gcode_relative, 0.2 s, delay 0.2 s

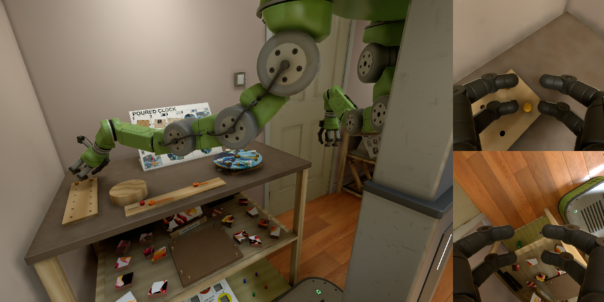R 368 -414 849, 0 0 -100, -86 51 0, 30, tips 18 -23 131, 18 23 131, -18 23 131, -18 -23 131. L 691 659 884, 50 52 -69, 72 -70 0, 23, tips 18 19 131, 18 -19 130, -18 -19 130, -18 20 130. Base. Camera -230 537 1211, 81 -47 -34, -51 -86 -5

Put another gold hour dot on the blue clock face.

T2 G91 G1 X-0.7 Y-0.3 Z-6.2 A0.0 B0.0 C0.0 S22.7
